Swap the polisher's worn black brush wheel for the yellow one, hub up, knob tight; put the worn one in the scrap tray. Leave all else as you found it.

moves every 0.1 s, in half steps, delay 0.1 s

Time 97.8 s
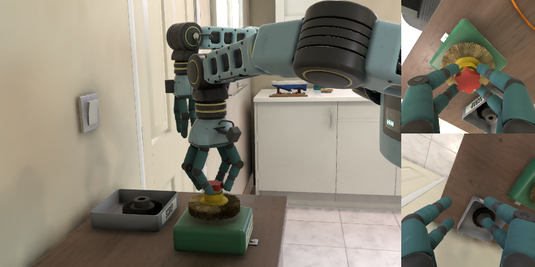C512 R490556520500600500522500402045t519469631i519530631m481531631r481470630e555508560 L503573462500600500411500454021t519518631i519481631m481479632r481519631e543508397

L502498498500610500500t500493496i500512494m500517492r500486494
L502498498500636500500t500495498i500508497m500512496r500492497
L502496498500648502500t500495498i500508497m500513495r500491497
L502496498500654502500t499493497i500510496m500516494r500488495
L504496498500656502500t499492496i500513494m500519492r500485494
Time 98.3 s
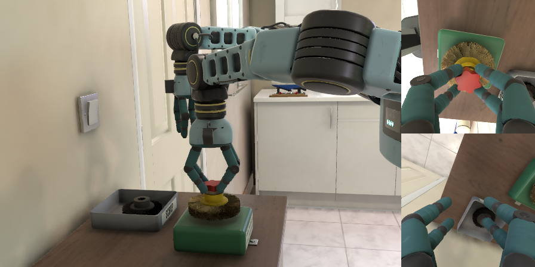C512 R490556520500600500522500402045t519469631i519530631m481531631r481470630e555508560 L503574463500600500402500520016t519517630i519485629m481481631r481517630e542511396

L504496498498656502500t499490496i500516493m500521490r500483492
L504496498498656502500t500489496i500517492m500524489r500480491
L504496498500656502500t500489495i500518491m500524488r500479490
L504496498500656500500
L504494498500656500500t499490496
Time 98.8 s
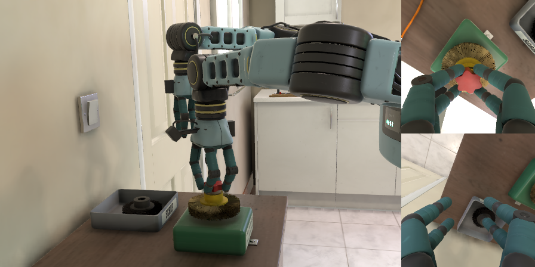C512 R490557520500600500522500402045t519469631i519530631m481531631r481470630e555508560 L503574462500600500475500597011t520514628i519487628m481483630r481516629e541514395

L504494498498656500500m500522489
L504494498500656502500
L504494498500658502500
L506494497500658502500
L506494497500658502500e498504504
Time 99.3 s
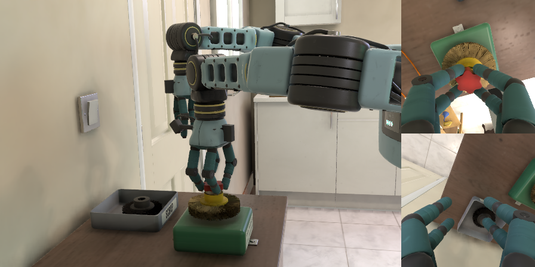C512 R490557520500600500522500402045t519469631i519530631m481531631r481470630e555508560 L502574463500600500562500578011t520514628i519487628m481484629r481516629e541517395

L506494497498656502500m500521490
L506494497500654502500
L505494495500642502500
L505494495500626500500
L505494495500602500500
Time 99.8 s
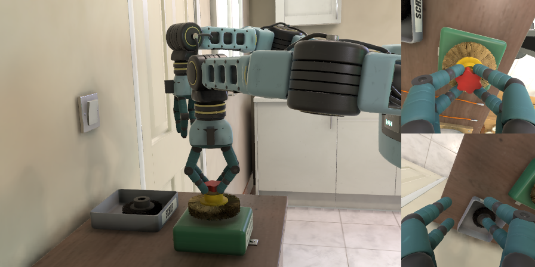C512 R490557520500600500522500402045t519469631i519530631m481531631r481470630e555508560 L502574463500600500598500480011t520514628i519487628m481484629r481515629e540518395

L504494496500582500500
L504494496500564500500
L504494496500550502500
L504494496500538502500
L504494496500530502500
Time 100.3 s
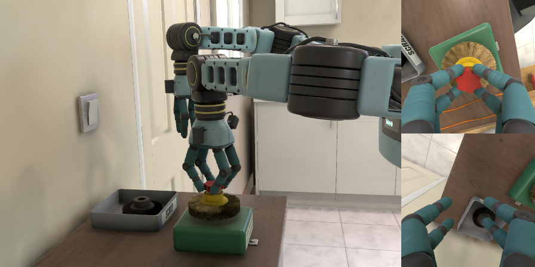C512 R490557520500600500522500402045t519469631i519530631m481531631r481470630e555508560 L503574463500600500578500438011t520514628i519487629m481484629r481515629e540519395

Li500519490m500520491
hold
hold
hold
hold
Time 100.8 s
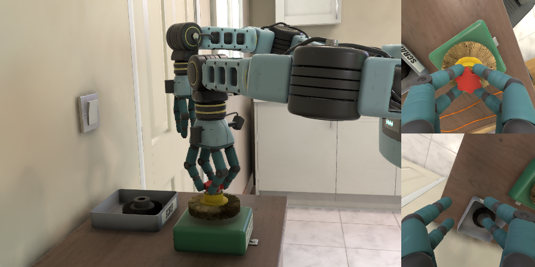C512 R490557520500600500522500402045t519469631i519530631m481531631r481470630e555508560 L503574463500600500570500428011t520514628i519487629m481484629r481515629e540519395

L504498498
hold
hold
L504498496500500500500
L504498498
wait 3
L504496496500498500500t499494498i500514494m500514495r500486494
L503494494500496500500t500498499i500504498m500504498r500496498
L503492494500494500500t500501500i500499500m500499500r500501500
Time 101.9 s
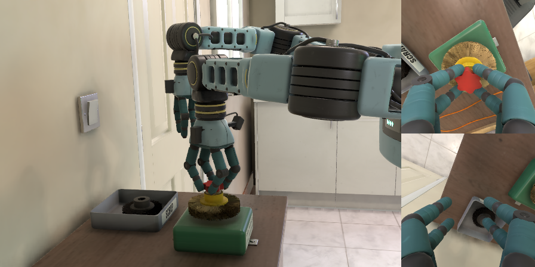C512 R490557520500600500522500402045t519469631i519530631m481531631r481470630e555508560 L503574463500600500571500429011t520514628i519487629m481484629r481516629e540519395

L503488494502494500500t500503500i500497500m500497500r500503500
L504476496t500506500i500494500m500496500r500505500
L504458496t499522502i500479501m500480501r500521501
L505436491t499537501i500465500m500466500r500535500
L509422487500498500500t499528501i500471500m500472500r500526501
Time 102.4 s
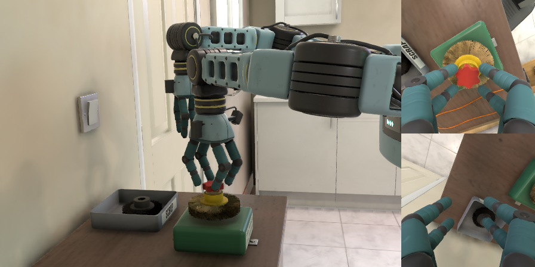C512 R490556519500600500522500402045t519469631i519530631m481531631r481470630e555508560 L503570462500600501573500431040t520529630i519472630m481471631r481528630e540518395

L518416468500496500500t499512500i500485500m500486499r500514500
L526414449500492500500m500497500
L536422425500490500500
L541428417500488500500i500501501
L537444423498490500500
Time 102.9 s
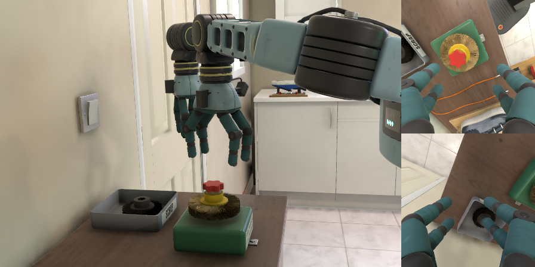C512 R490557520500600500522500402045t519469631i519530631m481531631r481470630e555508560 L506555455499600501575501434081t519549631i519451631m481451631r481548631e542511388

L529458438498492498500
L518476462
L510488481500496498500
L507496491
hold
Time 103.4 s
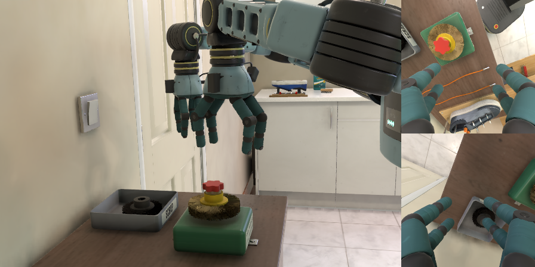C512 R490557520500600500522500402045t519469631i519530631m481531631r481470630e555508560 L510548446500600500578500438080t519548631i519452631m481452631r481548631e544508378

L504498496
hold
hold
hold
hold
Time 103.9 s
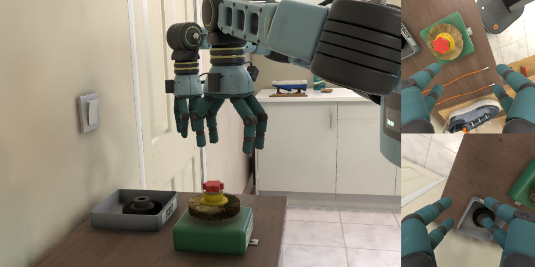C512 R490556520500600500522500402045t519469631i519530631m481531631r481470630e555508560 L510548445500600500579500438080t519548631i519452631m481452631r481548631e544508378

hold
hold
hold
hold
hold
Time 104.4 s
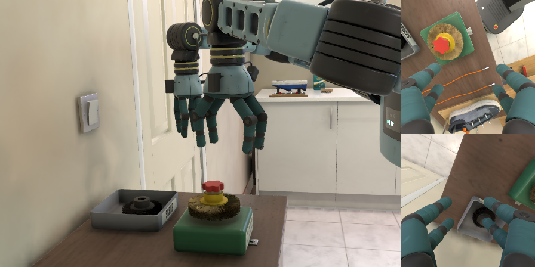C512 R490556520500600500522500402045t519469631i519530631m481531631r481470630e555508560 L510548445500600500579500438080t519548631i519452631m481452631r481548631e544508378

done
